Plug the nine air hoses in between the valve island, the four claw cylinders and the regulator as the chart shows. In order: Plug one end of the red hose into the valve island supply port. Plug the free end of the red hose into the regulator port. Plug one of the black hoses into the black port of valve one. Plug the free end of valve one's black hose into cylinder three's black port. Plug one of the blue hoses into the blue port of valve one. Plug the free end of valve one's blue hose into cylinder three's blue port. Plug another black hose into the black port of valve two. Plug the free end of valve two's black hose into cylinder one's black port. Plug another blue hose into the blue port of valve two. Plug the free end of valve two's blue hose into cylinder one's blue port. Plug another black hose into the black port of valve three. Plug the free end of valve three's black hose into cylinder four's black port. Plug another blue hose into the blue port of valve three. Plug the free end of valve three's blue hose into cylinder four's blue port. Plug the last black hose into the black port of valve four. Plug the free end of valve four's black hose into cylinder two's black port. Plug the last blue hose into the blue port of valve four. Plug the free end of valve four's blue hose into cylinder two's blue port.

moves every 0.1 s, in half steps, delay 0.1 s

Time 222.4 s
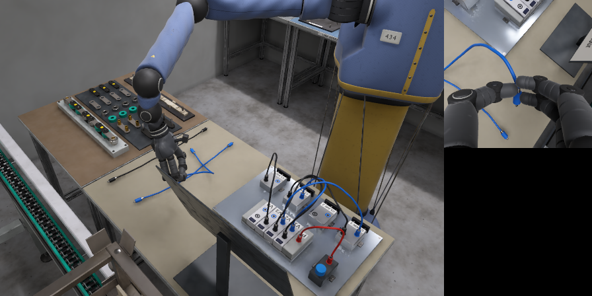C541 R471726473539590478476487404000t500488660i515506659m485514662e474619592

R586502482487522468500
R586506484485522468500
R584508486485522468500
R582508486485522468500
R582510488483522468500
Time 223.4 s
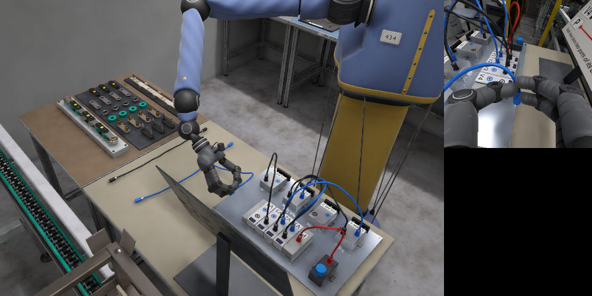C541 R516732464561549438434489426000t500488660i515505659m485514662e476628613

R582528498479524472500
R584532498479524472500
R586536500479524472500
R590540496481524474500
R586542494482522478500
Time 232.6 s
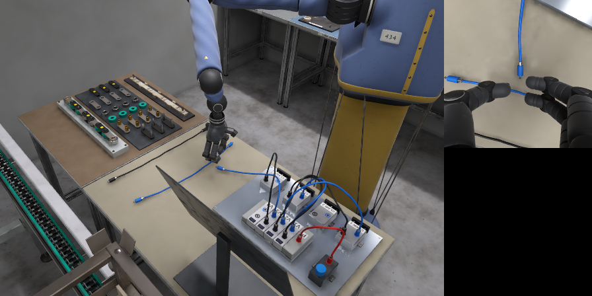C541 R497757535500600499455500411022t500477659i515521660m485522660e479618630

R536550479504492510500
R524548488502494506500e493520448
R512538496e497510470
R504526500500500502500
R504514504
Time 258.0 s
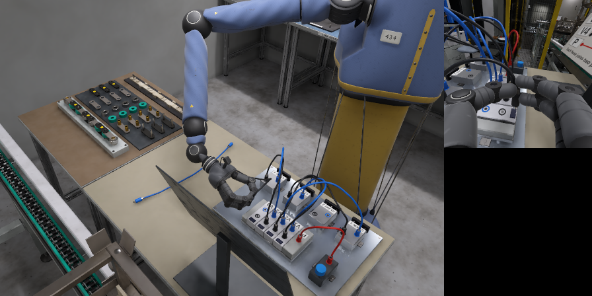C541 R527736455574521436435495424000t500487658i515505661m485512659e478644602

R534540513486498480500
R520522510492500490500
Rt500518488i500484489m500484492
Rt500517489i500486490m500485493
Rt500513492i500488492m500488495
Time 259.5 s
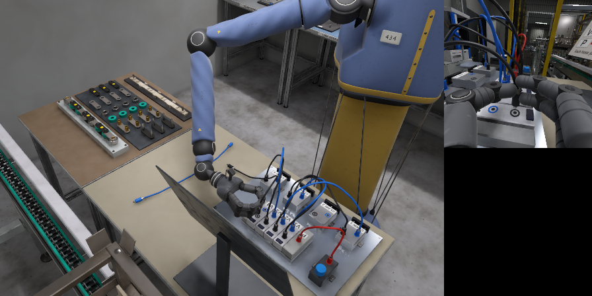C541 R534746457576505435436496424000t500487659i515505662m485512660e481658598

R502512500
R502512502t500511493i500490493m500490495
R502518502t500513492i500488492m500488494
R500522504t500515491i500487491m500487494
R500526506t500517489i500485489m500485492
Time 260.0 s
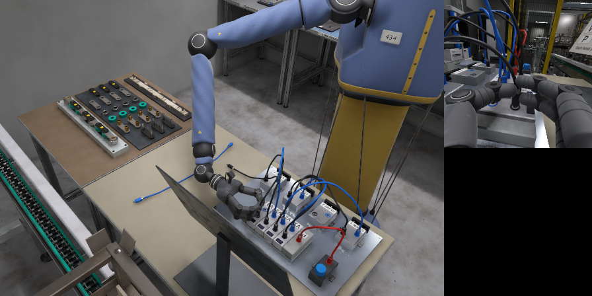C541 R534750457576505435436496424000t500487659i515505662m485512660e482661596

R500524504t500519487i500484488m500484491
R500526504t500521485i500482487m500482490
hold
Rt500521486
hold
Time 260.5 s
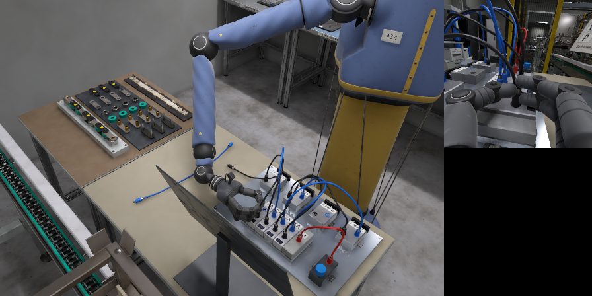C541 R534751458576505435436495424000t500487659i515505662m485512659e482662596

hold
R500508502
R502494502
R502492502
hold
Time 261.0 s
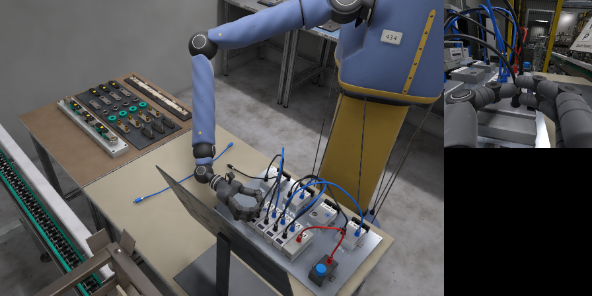C541 R533750457576506435435496424000t500487659i515505662m485512660e482660597

hold
R504494502
hold
hold
hold
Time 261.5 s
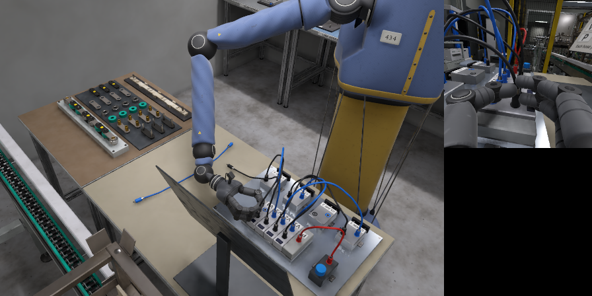C541 R533750458576505435435496424000t500487659i515505662m485512660e482660597

hold
Rt500515490i500489491m500488493
Rt500501497i500504496m500499497
Rt500491501i500515499m500508500
Rt500489502i500516499m500510500
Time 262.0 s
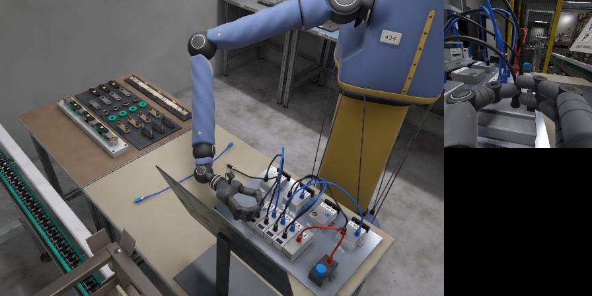C541 R533750458576505435435496424000t500487658i515507661m485513660e482660597

Rt500489502i500513500m500510501
Rt500495499i500505500m500505500
Rt500499499m500501500
Rt500501499
hold
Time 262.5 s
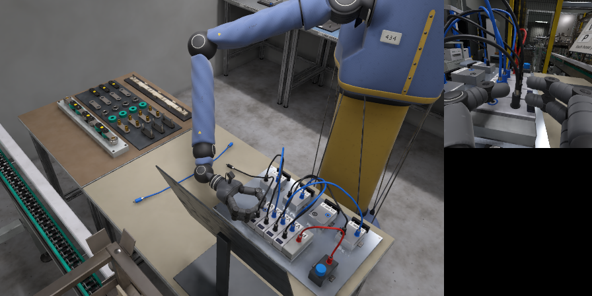C541 R533750458576505435435496424024t500476659i515522660m485522660e482660597

R500498504t500501500
R484496518
R463494533502500502500e496486514
R461492537508496510500
R467490535514494518500
R477490534520494524500
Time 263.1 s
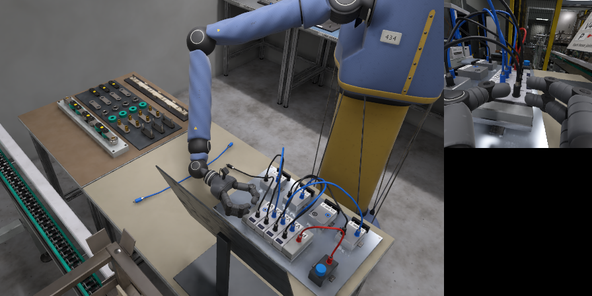C541 R526750464577512437437496423023t500477659i515522660m485522660e479651601

R483488534523492526500
R487488536527492527500
R489490540527492529500
R489490542527492529500
R489490542529492527500
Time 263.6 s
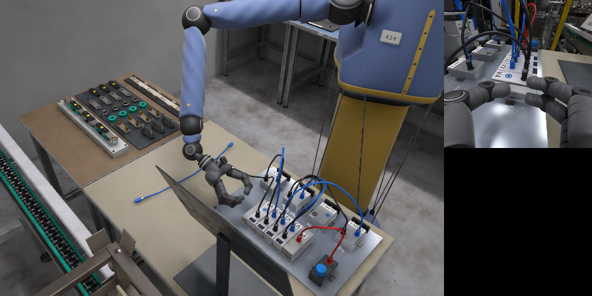C541 R521749474573543447441500419023t500477659i515522660m485522660e476634609

R489490542530492525500
R491492544530492525500
R491492546529492527500
R491492546529494527500
R491494546529494527500
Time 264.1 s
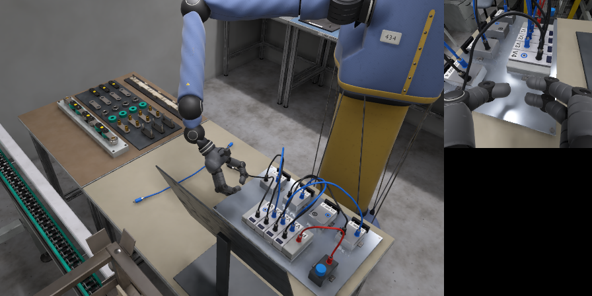C541 R517748487562570465445508417023t500477659i515522660m485522660e476626612

R491494548529496527500
R491494550527496527500
R491494552527496527500
R491496554527498529500e496490482
R491498558527500531500
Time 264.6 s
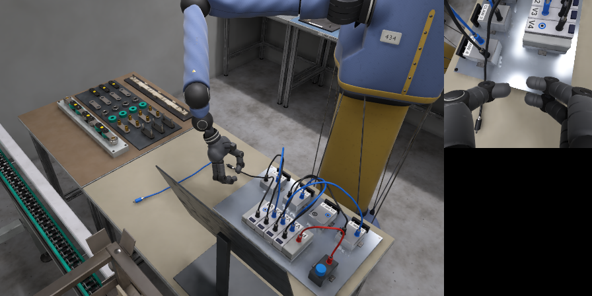C541 R513748501543589487443515419023t500477659i515522660m485522660e475623612

R491496560525500531500
R491498566523500530500
R489500572519500534500
R488502578515502534500
R490504586507504532500
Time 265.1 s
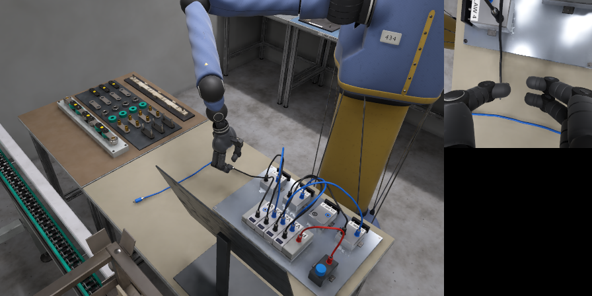C541 R509749520516599505438513423023t500477659i515522660m485522660e476622614

R492508588501506530500
R496508574498506522500
R497506554496504514500
R499504530
hold
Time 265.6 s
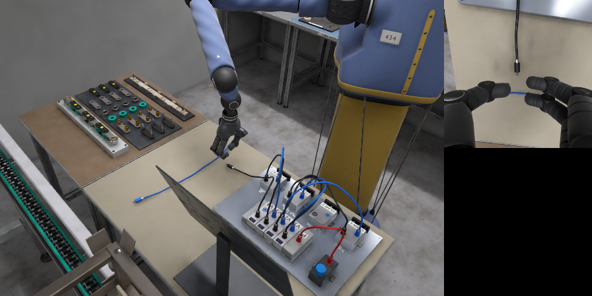C541 R506751539496600504433500426023t500477659i515522660m485522660e478620627

R502498500
hold
hold
hold
hold
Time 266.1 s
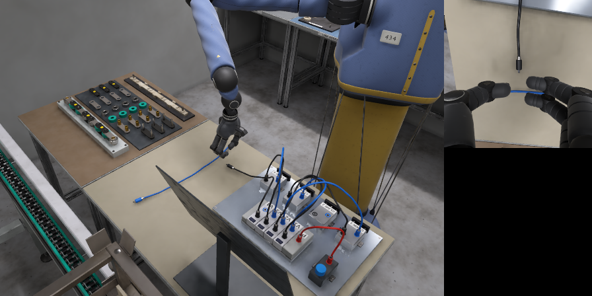C541 R506752540496600504433500426023t500477659i515522660m485522660e478619628

R502496502
hold
hold
R514514492500498502500
R524534482500494502500
R530550477502492502500
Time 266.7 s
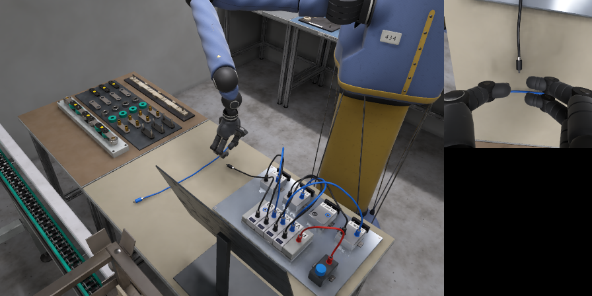C541 R508754538495600504434500425023t500477659i515522660m485522660e477621623

R533556475502492502500
R526554479500494502500e493520448
R516548488500496502500
R510538496
R504528502498498500500
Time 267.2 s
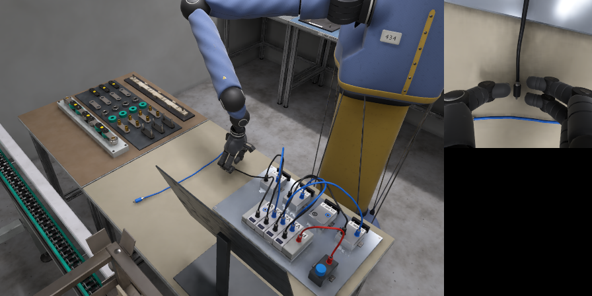C541 R513769533494600506438500422023t500477659i515522660m485522660e475628609

R502512502
hold
hold
Rt500504500i500496501m500495500
hold
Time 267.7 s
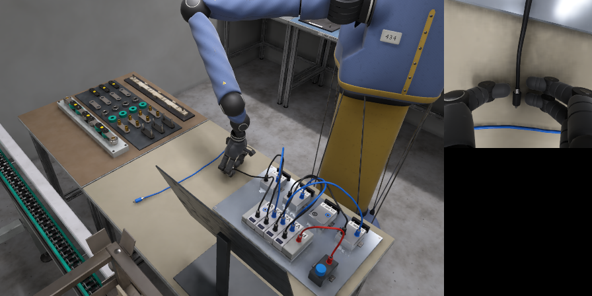C541 R513772533494600504438499421022t500477659i515522659m485522660e476628610

Rt500504500m500495500
Rt500503500i500496501m500495500
Rt500503500i500496501m500495500
Rt500503500i500496501m500495500
Rt500504500i500496501m500495500
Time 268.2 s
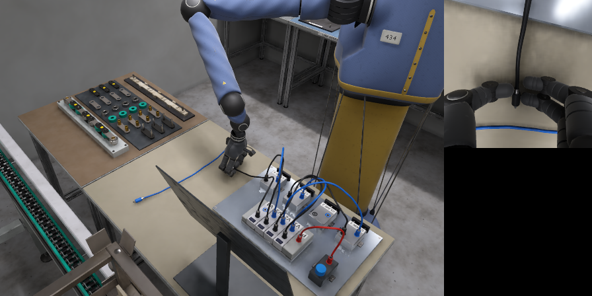C541 R513772533494600504438499421010t500483659i515516659m485514660e476628610

Rt500499500i500496501m500501500
Ri500496501
Ri500496501
R504500504t500499500i500496501
Ri500496501
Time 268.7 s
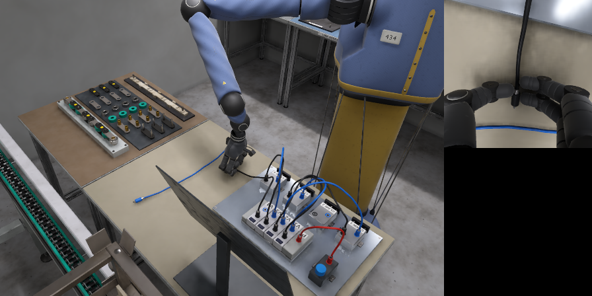C541 R513772533494600504438499421008t500482659i515510660m485515660e476628610

Ri500496501
Ri500495500
hold
Rt500501500i500499500
Rt500509496i500495497m500494497
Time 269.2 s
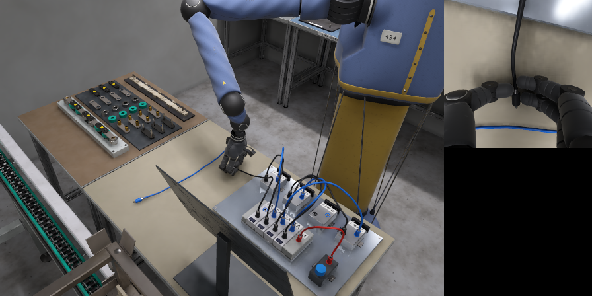C541 R513772533494600504438499421006t500482659i515506660m485515660e476628610

Rt500516491i500490493m500488493
Rt500520487i500485490m500483490
Ri500485491
Rt500515491i500487494m500487494
Rt500513493i500490495m500489496
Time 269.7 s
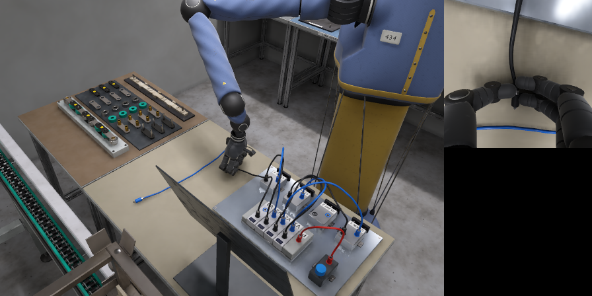C541 R513772533494600504438500421000t500486657i515505658m485512658e476628610

Rt500515491i500488493m500488494
Rt500517489i500486492m500486493
Rt500519488i500484491m500484492
R502486502
R502464502500498496500m500484491
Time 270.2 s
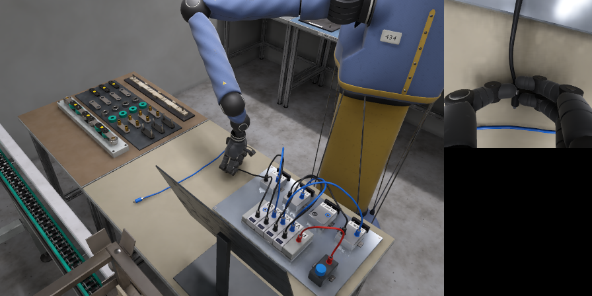C541 R513772533494600504439500421000t500486658i515505659m485512659e476628610

R502456502496494488500m500484492
R502464502492490478500t500516490i500487492m500487493
R504472502491486470500t500513492i500490494m500489495
R504474500491484466500m500490495
R506474500493484464500m500489495
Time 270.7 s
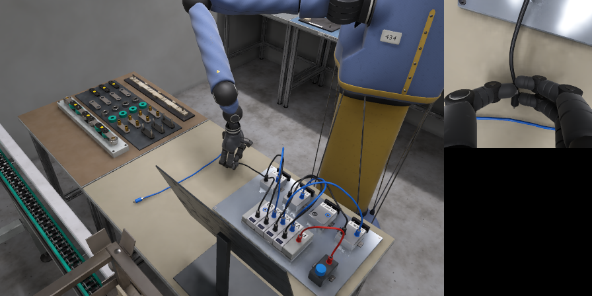C541 R514763533512599500446506416000t500486659i515505660m485512660e477622623

R508474500493486464500i500489494
R512472502493486464500t500514491m500488494
R516472502493486464500i500488493
R518472502493488464500t500515491
R520472502493488464500m500487493
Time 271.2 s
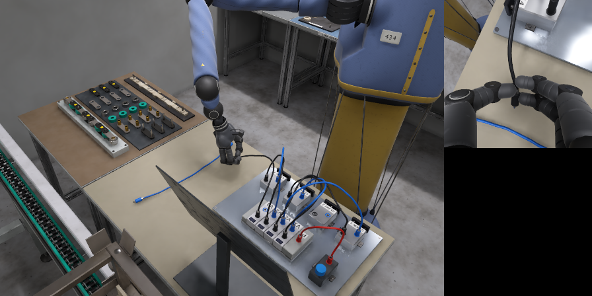C541 R518756533544590497462515409000t500486659i515504660m485511660e478620628

R524470502491490464500t500516490i500487492
R528470503491492464500
R532472505491494462500t500514491i500489493m500489494
R538472503491496462500t500512493i500491495m500490495
R544470501489498464500t500509495i500493496m500492497
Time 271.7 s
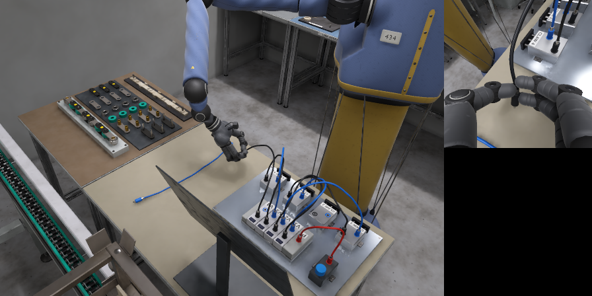C541 R526748534572570495476518405000t500486659i515504660m485511660e478621627

R550470501487502464500m500493497
R554470499487508466500t500506496i500495497m500495497
R558470497485512468500
R562472497483518470500t500508496i500494497m500494497
R566476495483524474500
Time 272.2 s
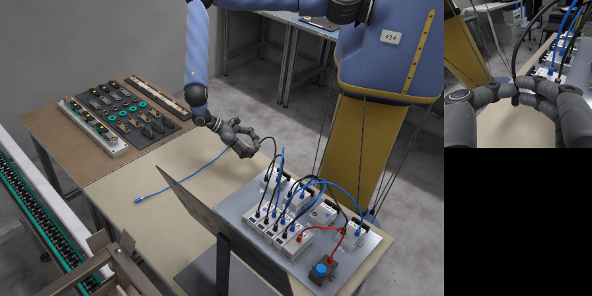C541 R540740533589543483476513404001t500485659i515505661m485512660e479620632

R566478491482528478500t500506497i500495497m500495498
R564478487482532482500t500505498i500496498m500496499
R562480485482534486500
R560482483484536490500m500496498
R558484479486538492500t500505497
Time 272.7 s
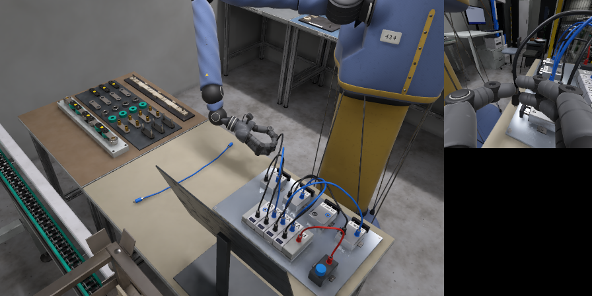C541 R557734528587523455453504412002t500485660i515506661m485512661e481618638

R556486477486540492500
R555488475488540494500
R551490473490540496500
R549490471490540498500
R549490469490540498500e489554448
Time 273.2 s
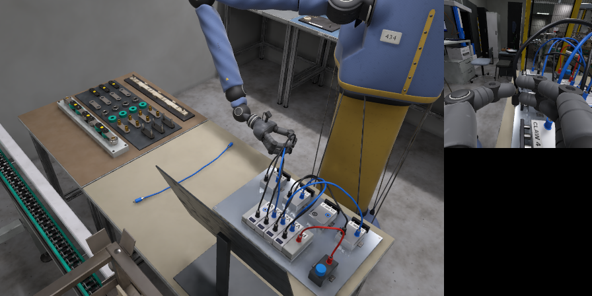C541 R571731520567512427426498432002t500485660i515506661m485512661e480625633

R547492469492542500500e491568434
R545492463494542500500
R543496463496542500500
R541496463496540500500
R539496461496540500500
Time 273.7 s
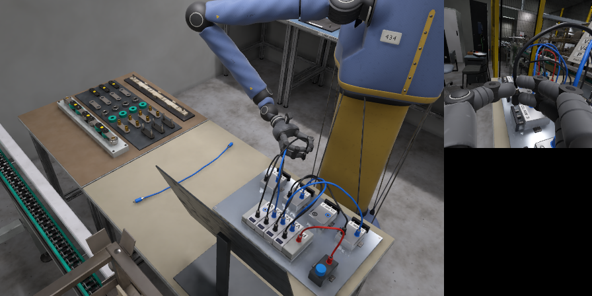C541 R580730511540508409409495460002t500485660i515506662m485512660e479642617

R537498459496540500500
R531500465496536500500
R523500474498528500500
R516500480498522500500
R516500480500520500500
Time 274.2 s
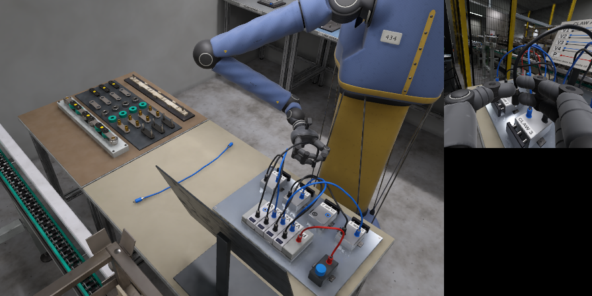C541 R588729500509504400401494491002t500485660i515506662m485512660e489677598

R516500480500518500500e538566507
R516498478498518500500e543570537
R514500480498520500500e549574545
R514500480500520500500e553574543
R514500478500518500500e555570541
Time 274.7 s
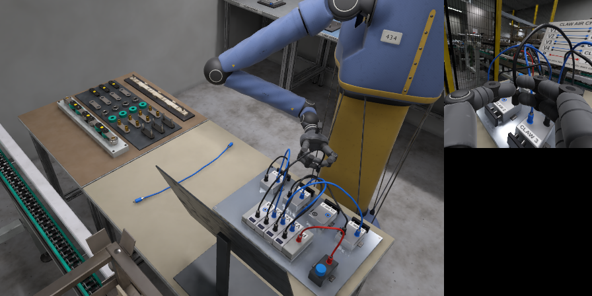C541 R591729494492503400401494508002t500485660i515506662m485512660e502697604

R515500474500520500500t500506496i500494496m500495498e565576543
R515502468500524500500e585590546
R515502466498526500500t500507496i500493496e601596544
R515504464498526500500e613596538
R513506462500528500500t500508495i500493495m500494497e623594531
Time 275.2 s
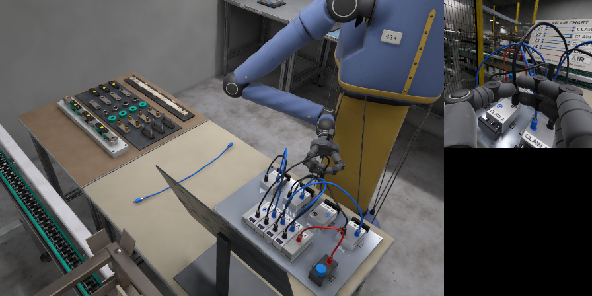C541 R593730486471502404404494529002t500485660i515506662m485512660e527722615

R511506462500530500500e634590523
R509508460498530500500t500509495i500492495m500493497e638582515
R507510458500530500500t500510495e642574507
R503512458500530500500i500491494m500492496e644564497
R497516460500530498500t500510494e644556489
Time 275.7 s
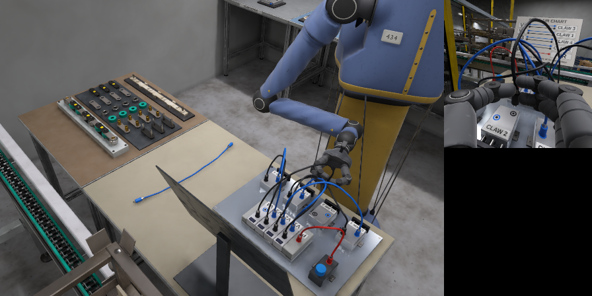C541 R594733475446502416416494554001t500485659i515506662m485512661e565743617

R493520460500532498500e644548481
R485530462500534500500t500511494i500490494e649540473
R477538464500536500500t500511493m500491495e649530469
R472540475500532498500t500512493i500489493m500490495e629520475
R474538489500524498500e602510488
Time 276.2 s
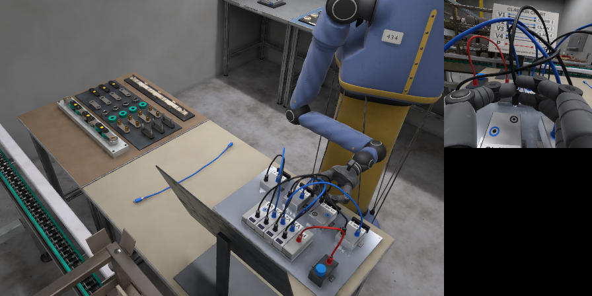C541 R588741465423502436436494577000t500486659i515506661m485512661e604753610

R484524498500514498500i500489493e560504497
Rt500513492m500489494e522502498
R500498502i500488493
hold
Rt500510494i500490494m500491495
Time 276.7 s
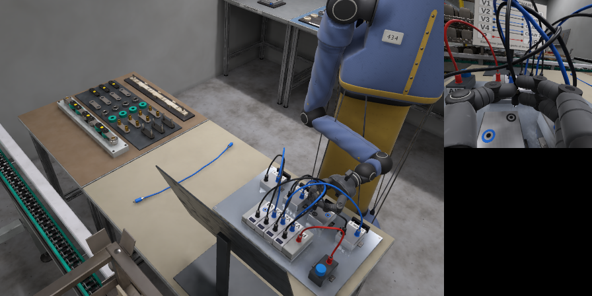C541 R584746464418503444443495582000t500486659i515505661m485512661e612754610

hold
R504498498
R502498496
hold
hold
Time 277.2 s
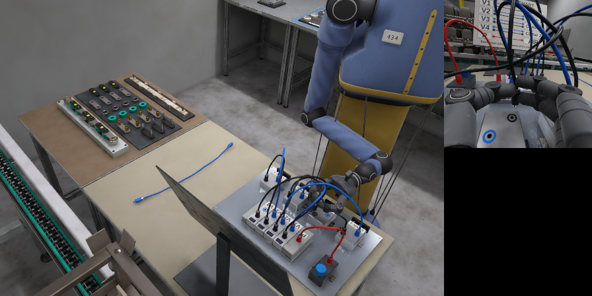C541 R584746464418503443443495582000t500486659i515505662m485511661e612754610

hold
R506500502502500494500e518498506
R508504502504500488500e536498513
R510506504504500486500e544498513
R506506504504500488500e542498513
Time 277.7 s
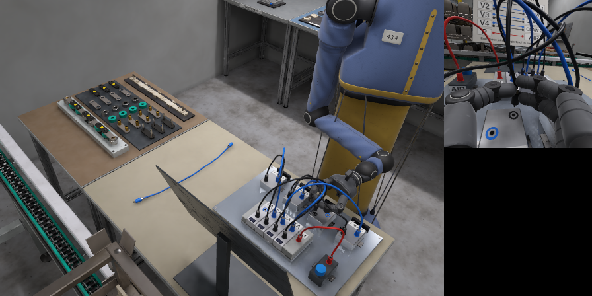C541 R585748464418510444443497582000t500486659i515505662m485512661e618753612

R504504502e534498513
R502510502500500498500e526496513
R502512500
R502512500
R502514502
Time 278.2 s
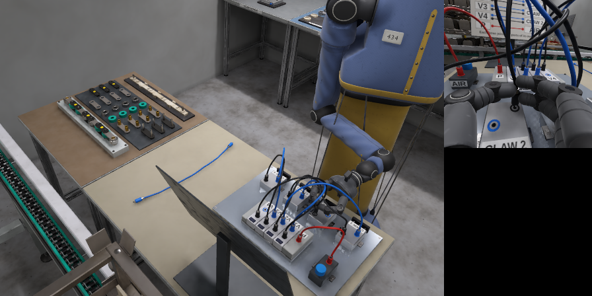C541 R586750464418513444443498582000t500486659i515505662m485512661e624753614

R502514502
R500516502t500513492i500489492m500489494e510498508
R500522504t500515491i500487491m500488493e518498512
R500526506t500517489i500486490m500486492
R498524506t500518488i500484489m500485491
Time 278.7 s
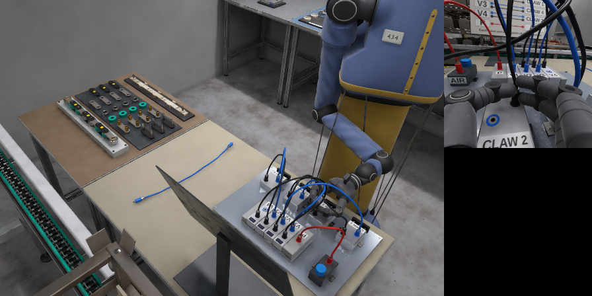C541 R585753464418512444443499582000t500486659i515505661m485512660e626752615

R498526506t500520486i500483488m500483490
Rt500521485i500482487m500482489
Rt500521486
hold
R498522506
R502508504
R504496500e486502492
